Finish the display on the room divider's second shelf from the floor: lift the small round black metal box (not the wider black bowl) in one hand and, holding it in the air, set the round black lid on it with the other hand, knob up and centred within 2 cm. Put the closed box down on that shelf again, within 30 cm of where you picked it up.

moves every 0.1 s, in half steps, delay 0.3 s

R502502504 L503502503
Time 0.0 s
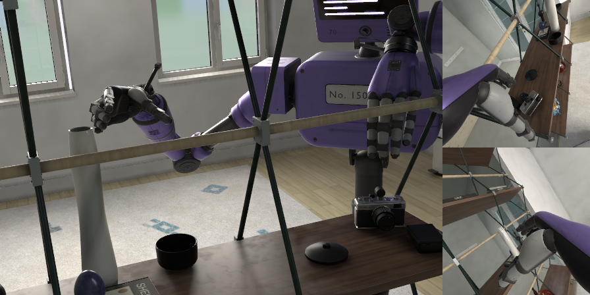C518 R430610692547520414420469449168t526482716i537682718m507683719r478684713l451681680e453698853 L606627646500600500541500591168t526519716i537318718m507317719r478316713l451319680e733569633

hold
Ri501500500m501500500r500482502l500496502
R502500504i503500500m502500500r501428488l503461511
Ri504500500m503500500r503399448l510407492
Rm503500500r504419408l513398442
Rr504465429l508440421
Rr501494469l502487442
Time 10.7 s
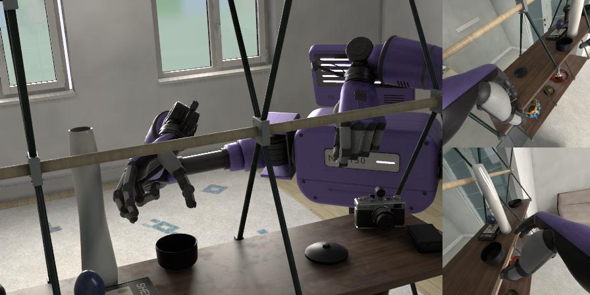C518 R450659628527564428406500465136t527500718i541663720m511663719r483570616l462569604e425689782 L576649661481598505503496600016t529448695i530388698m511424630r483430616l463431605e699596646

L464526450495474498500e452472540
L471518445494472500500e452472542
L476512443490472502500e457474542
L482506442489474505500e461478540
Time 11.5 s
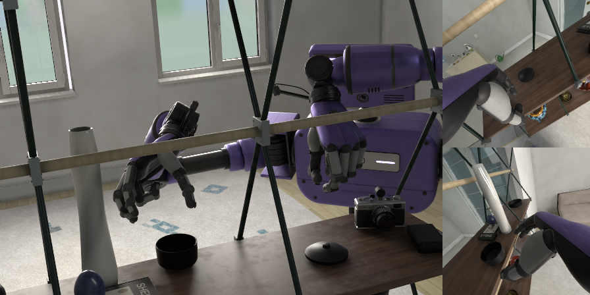C518 R450659628527564428406500465136t527500718i541663720m511663719r483570616l462569604e425689782 L562658639486599500466496594016t529448695i530388698m511424630r483430616l463431605e682581666

L501496487493494503500e480504504
hold
hold
hold
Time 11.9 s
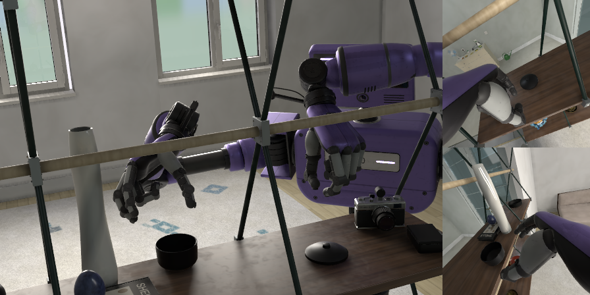C518 R450659628527564428406500465136t527500718i541663720m511663719r483570616l462569604e425689782 L561657631485599494458499591016t529448695i530388698m511424630r483430616l463431605e680578671

L502500504
Le482498510
Le482484534
Le479480543
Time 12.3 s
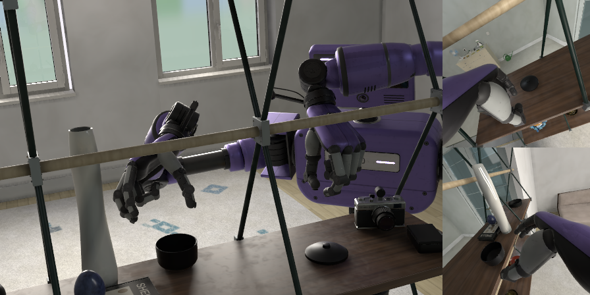C518 R450659628527564428406500465136t527500718i541663720m511663719r483570616l462569604e425689782 L561657631484598493457500590016t529448695i530388698m511424630r483430616l463431605e680578671

Le477482544
Le474484546
Le472486547
Le469488545
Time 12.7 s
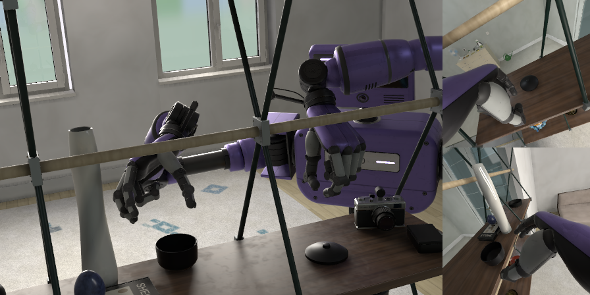C518 R450659628527564428406500465136t527500718i541663720m511663719r483570616l462569604e425689782 L561657631484599493457499590016t529448695i530388698m511424630r483430616l463431605e679572683

Le468490544
Le470498526
hold
hold
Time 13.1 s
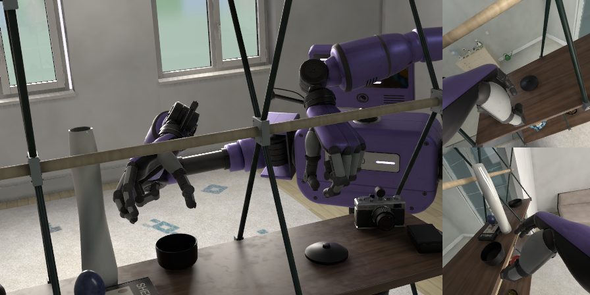C518 R450659628527564428406500465136t527500718i541663720m511663719r483570616l462569604e425689782 L561657631484599493457499590016t529448695i530388698m511424630r483430616l463431605e678567696

hold
hold
R504500494 L496508480500498500500e476530437
R508502482 L490514454e471550395
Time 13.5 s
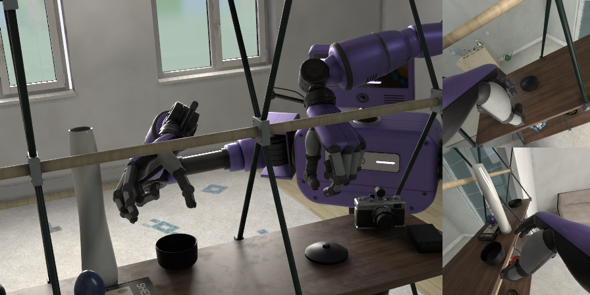C518 R450659628527564428406500465136t527500718i541663720m511663719r483570616l462569604e425689782 L561657631484598493457500590016t529448695i530388698m511424630r483430616l463431605e677566698

R510506468 L484526426503496497500e465572365
R512508462 L484530416504496498500e463588355
R512502467 L483532414502496499500e464598357
R513500473 L489534416500496500500e464592383
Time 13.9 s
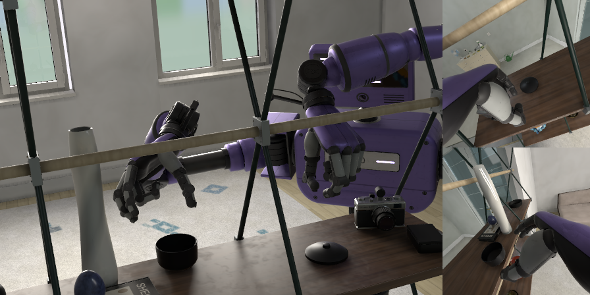C518 R451659625527564428406500465136t527500718i541663720m511663719r483570616l462569604e426689779 L559658625485599492456501590016t529448695i530388698m511424630r483430616l463431605e674572685

R511498476498502501500 L495538422501494502500
R509502479 L503540434501496502500
R510500483 L508534451499498503500
R508500488 L512526467496498502500
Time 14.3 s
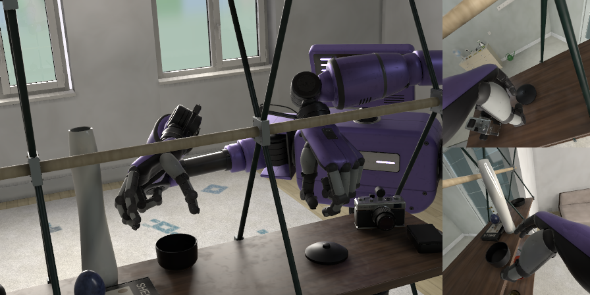C518 R453660618527565429406500465136t527500718i541663720m511663719r483570616l462569604e428688772 L556664607489599493453500588016t529448695i530388698m511424630r483430616l463431605e669587664

R504500494 L511514485
L507508491496498502500
hold
hold
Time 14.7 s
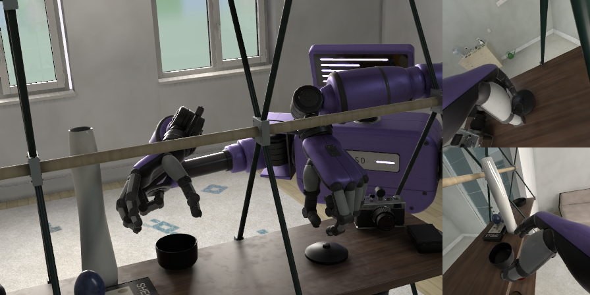C518 R454660614526565428406500465136t527500718i541663720m511663719r483570616l462569604e429688769 L557670597489599494451500587016t529448695i530387698m511424630r483430616l463431605e669590660

hold
hold
R504500500
R504498498
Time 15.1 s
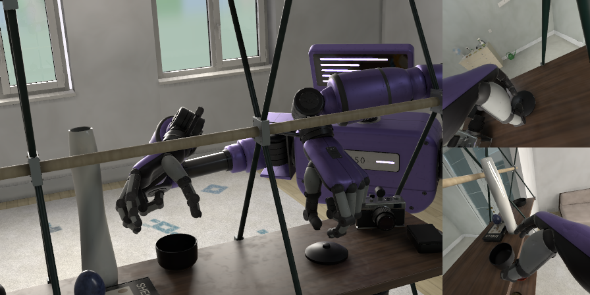C518 R454661614526564428406500465136t527500718i541663720m511663719r483570616l462569604e429689769 L557671597488599493451500587016t529448695i530388698m511424630r483430616l463431605e669590660

hold
R503500501
hold
hold
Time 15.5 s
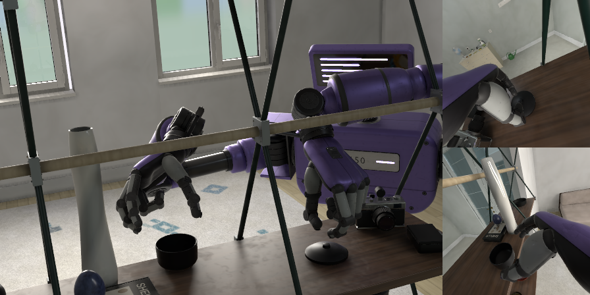C518 R454660613526564428406500465136t527500718i541663720m511663719r483570616l462569604e429688768 L557671597488599493451501587016t529448695i530388698m511424630r483430616l463431605e669590660

R506512489 L508504492499488503500
R511526476 L509510485498478505500
R516542461 L506520489498474505500
R518548456 L503526497497472503500
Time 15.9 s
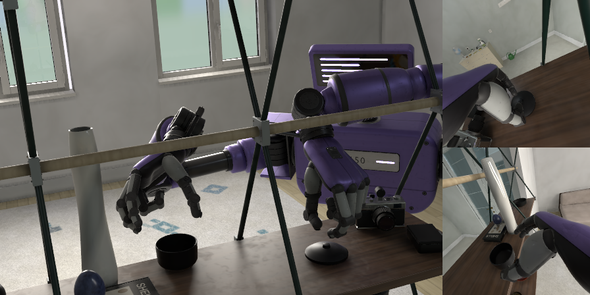C518 R454660613526564428406500465136t527500718i541663720m511663719r483570616l462569604e429689768 L557671597488599493450500587016t529448695i530388698m511424630r483430616l463431605e669590660

R519548457 L502528504496472502500
R519542462 L502528506498476501500e449542482
R515534470 L502526504498486501500e464546472
R512524478 L502522499e476544469
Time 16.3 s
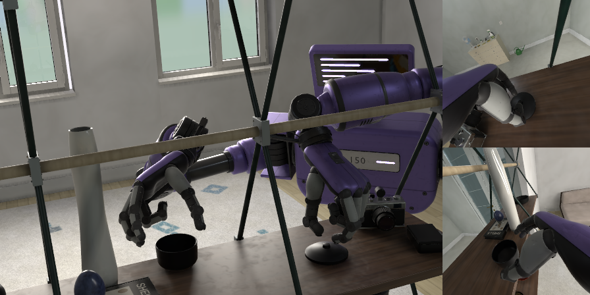C518 R458669604527565429406500465136t527500718i541663720m511663719r483570616l462569604e432693762 L558675594486598488434499575016t529448695i530388698m511424630r483430616l463431605e663593660

R507516486 L503518501e480538474
R505510491 L502514504e481530480
R504508494 L501514502e480526484
Le481524486
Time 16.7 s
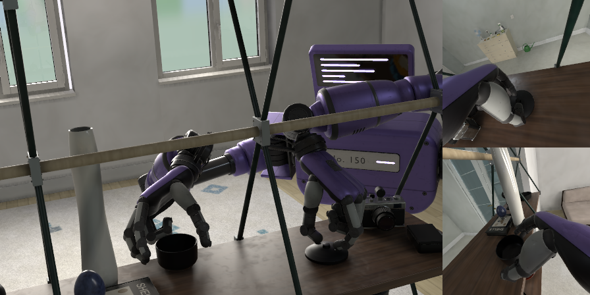C518 R460676598527565429406500465136t527500718i541663720m511663719r483570616l462569604e433695759 L558679594487598485427500568016t529448695i530388698m511424630r483430616l463431605e661597657

hold
Lt500500501i499500501
hold
hold
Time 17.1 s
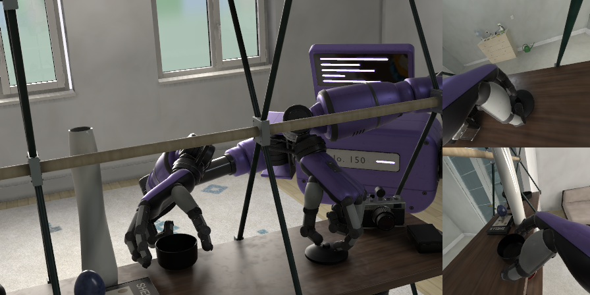C518 R461677597526564428406500465136t527500718i541663720m511663719r483570616l462569604e434696758 L558680594487598485427500569016t529448695i530388697m511424630r483430616l463431605e661597656

R499502498
R499504498 Li499500502
hold
hold
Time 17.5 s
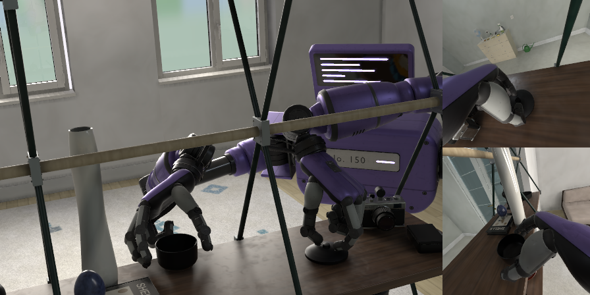C518 R461677597526564428406500465136t527500718i541663720m511663719r483570616l462569604e434696758 L558680594487598485427500569015t529447695i530388697m511424630r483430616l463431605e661597656

hold
Rt500503500i500497500m500496500 L501512502t500496500i500504501
Ri500496500m500495500 L501508502t500495500i501505500
Rt500503500i500496500m500495500
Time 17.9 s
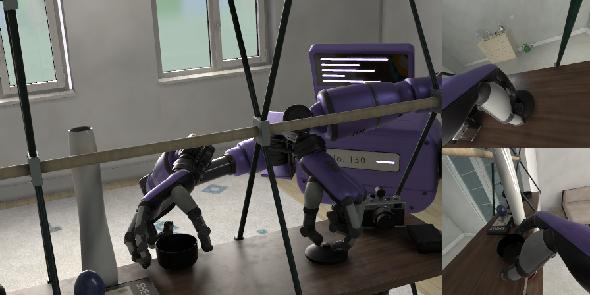C518 R460677597527564428406500465136t527500718i541663720m511663719r483570616l462569604e434696758 L558680594487598485427500569015t529447696i530389698m511424629r483430616l463431605e661597657

Rt499503500i500496500m500495500 L500508500t500497500i501505500
Rt499503500i500496500m500495500 Li500504500
Rt500503500i500496500m500495500 Lt500498500i500504500
Rt500503500i500496500m500495500 Lt500498500i500504500
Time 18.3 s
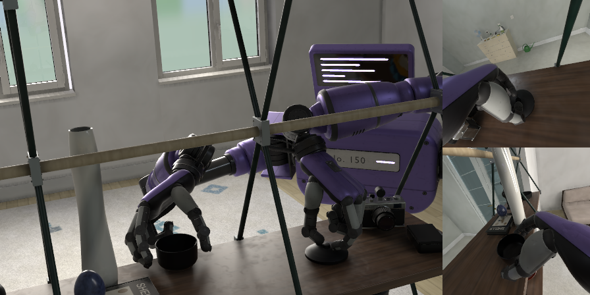C518 R460677597526564428406500465128t527504718i541658720m511658719r483570616l462569604e434696758 L558680594487598485427500569008t530443696i531393698m511424629r483430616l463431605e661597657

Rt500503500i500496500m500495500 Lt500497500i500504500
Rt500503500i500496500m500495500 Lt500501500i499500500
Rt500503500i500496500m500495500 Lt500497498i500503498m500500498r500500497l500500498
Rt500503500i500496500m500495500 Lt500493497i501507496m500501494r500500495l501500495
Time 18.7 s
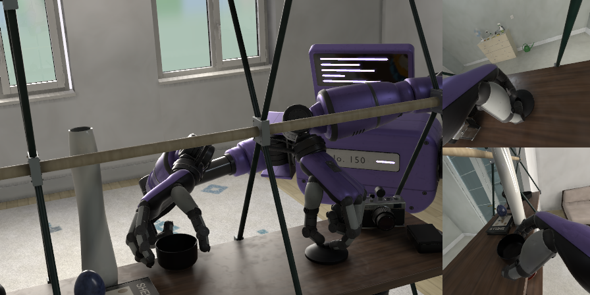C518 R460677597526564428406500465119t526507718i541653720m511651719r483570616l462569604e434696758 L558680594487598486427500569003t530441696i531397698m511424629r483430616l463431605e661597656

Rt500504500i500496500m500495500 Lt501490496i502510495r500500495
Rt500504500i500496500m500495500 Lt501492498i501508497m500500494r500500495l501499496
Rt500504500i500496500m501500500 Lt501495499i501505499m500500494r500499495l501499496
Rt500504500i500495500 Lt500497500i500503500m500500494r500499495l501499496
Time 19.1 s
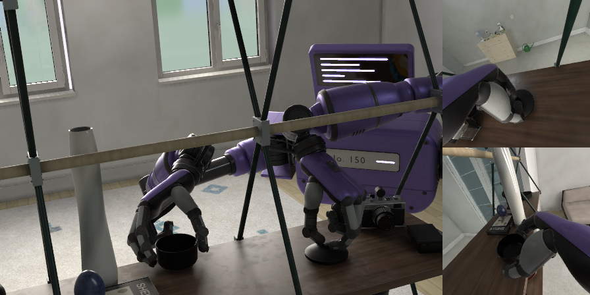C518 R460677597527564428406500465109t526511718i541648720m511645719r483570616l462569604e434696758 L558680594487598486427500569001t530439695i531399697m511425625r483430612l463431601e661597656

Rt500504500i500495500m500501500 Lt501495499i501505499m500500495r500499495l501499496
Rt500504500i501500500 Lt501494498i501506498m500500495r499499495l500499496
Rt500502500i500499500m500498500 Lt501492498i502508497m500499495r499499495l500499496
Rt501508499i500496499m500495499r500500496l501500497 Lt501491497i502509496m500499496r499499496l500499496
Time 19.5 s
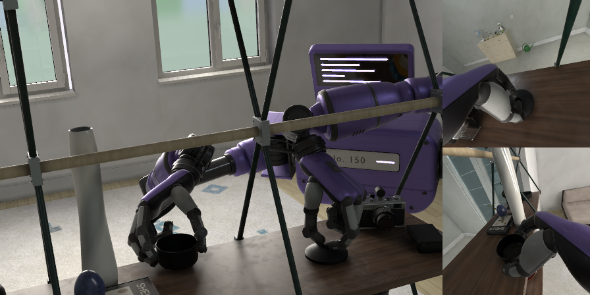C518 R460677597526564428406500465101t526516718i541643720m511644719r483570616l462569604e434696758 L558680594487598486427500569001t530439695i531399697m511425618r483429606l463430596e661597656

Rt501515499i499492499m500492498r500500495l501501495 Lt501490497i502510496m500498497r500498497l500499497
Rt501518499i499491499m500492498r500500495 Lm500498498r500498498l500498498
Rt501519499i499489500m500490499r500500495l501501496 Lm500498498r499497499l500499499
Rr500501495l501501496 Lr499497499
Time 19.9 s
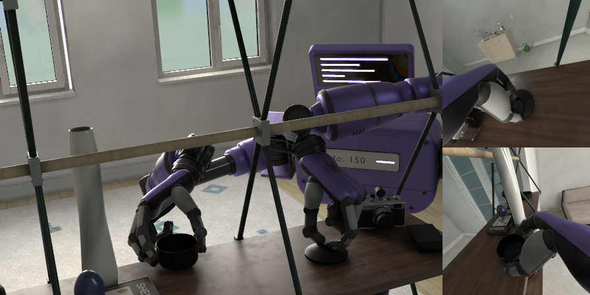C518 R460677597526564428406500465098t526517718i541642719m511642719r483570613l463569602e434696758 L558680594487598486427500569001t530439695i532399697m511424612r483429600l462428590e661597656

Rr500501495l501501496
Rr499501495l500501496
R502498499r499501495l500501496 L504502498
R502488499 L502494499
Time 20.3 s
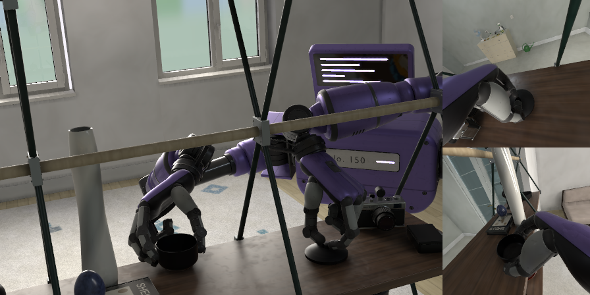C518 R460677597526564428406500465097t526518718i541641720m511641719r483571607l463570596e434696758 L558680594487598486427500569002t530439695i532399697m511421609r482425598l461427589e661597656

R502478499t502520499r500502496l500501497 L503484501
R503468501 L502472506t501491497i501509496r500499499
R502462504 L501462517t501493497i500507496
R502454506r499502498l500501499 L498454536t501491497i501509496
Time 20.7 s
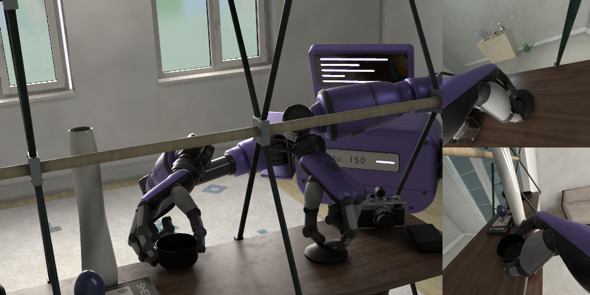C518 R460676596527564428406500465097t525518718i541641720m511641719r483572601l462572592e434695758 L558679594487598486427500569002t530439695i532399698m511421609r482425598l461427589e661597657

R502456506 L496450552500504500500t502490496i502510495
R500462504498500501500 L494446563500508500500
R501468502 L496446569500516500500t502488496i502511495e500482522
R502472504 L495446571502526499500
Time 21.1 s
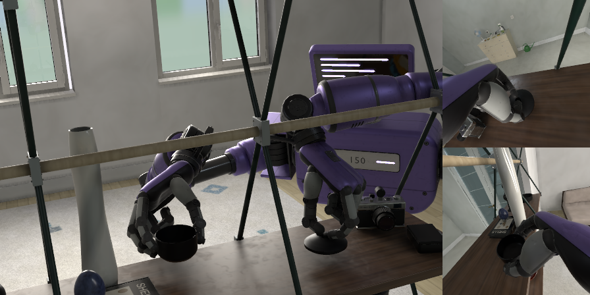C518 R460668596527564428406500465097t525518718i541641720m511641719r482574598l461573589e435690755 L558671599486598486427500569002t529439695i531399697m511421609r482424598l461427589e662593661

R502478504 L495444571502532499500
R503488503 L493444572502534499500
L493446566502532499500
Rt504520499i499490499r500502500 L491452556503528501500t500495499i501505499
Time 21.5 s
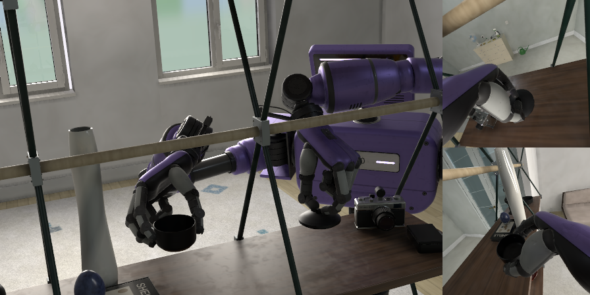C518 R460662596527564428406500465097t525518718i541641720m511641719r482574598l461574589e435687754 L556659613485598488438500579002t530439696i531399697m511421609r482424598l461427589e668585667

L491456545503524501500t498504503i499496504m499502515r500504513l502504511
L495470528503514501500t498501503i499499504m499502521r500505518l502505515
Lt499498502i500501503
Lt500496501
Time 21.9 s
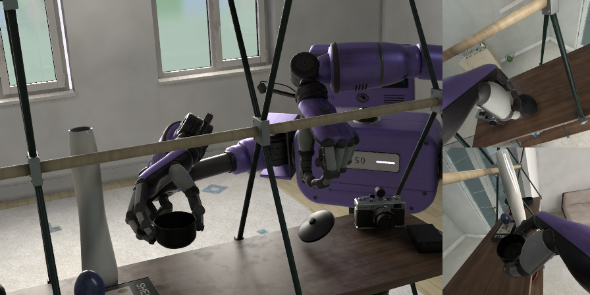C518 R460661596526564428406500465097t526518718i541641720m511641719r482575598l461574589e435687754 L554648626483598491458501591000t531430693i533408695m511422610r482425598l461427589e675581670

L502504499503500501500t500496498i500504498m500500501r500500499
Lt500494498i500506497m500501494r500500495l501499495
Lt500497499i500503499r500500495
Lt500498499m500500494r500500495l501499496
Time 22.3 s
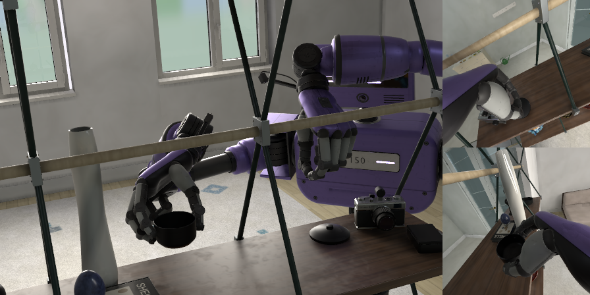C518 R460661596526564428406500465097t527518718i541641720m511640719r482576598l461574589e435687754 L553645628483598492462500592000t530429696i532406699m511424630r483429615l463432604e676581669

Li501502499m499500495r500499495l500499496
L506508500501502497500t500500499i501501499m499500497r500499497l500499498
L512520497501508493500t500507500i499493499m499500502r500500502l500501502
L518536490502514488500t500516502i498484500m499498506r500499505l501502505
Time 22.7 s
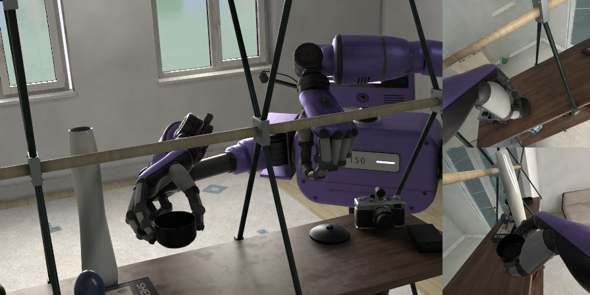C518 R460661596526564428406500465097t527518718i541641720m511640719r482576598l461574589e435687754 L553645628482598493462500592000t529429696i532407699m511424622r483429609l463431598e676581669

Rt501520499 L522550486503520486500t500517500i498484500m499498506r499499506l501502505
L525558483504522483500i499488500m500500504r500500504l500500503
L527560482505524481500t500505499m500500503r500501503l500500503
L528562484504524479500m500501503r500501502
